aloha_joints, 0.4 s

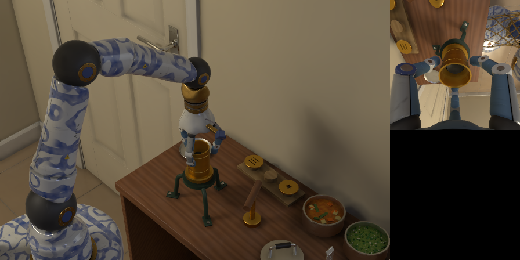R joints -1 17 -13 107 4 57 -154, 473 -74 984, 0 0 -100, -77 64 0, 65, tips 0 -40 146, 35 20 146, -35 20 146. Torso joints 511. Base. Camera -466 -923 2117, 57 52 -64, 65 -76 -3
[-0.014, 0.292, -0.224, 1.870, 0.075, 0.988, -2.684, 0.46, 0.000, -0.040, 0.146, 0.035, 0.020, 0.146, -0.035, 0.020, 0.146, 0.511, 0.000, 0.000, 0.000]

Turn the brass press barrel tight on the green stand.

[0.018, 0.289, -0.185, 1.873, 0.061, 0.985, -2.882, 0.38, 0.000, -0.034, 0.146, 0.029, 0.017, 0.146, -0.029, 0.017, 0.147, 0.511, 0.000, 0.000, 0.000]
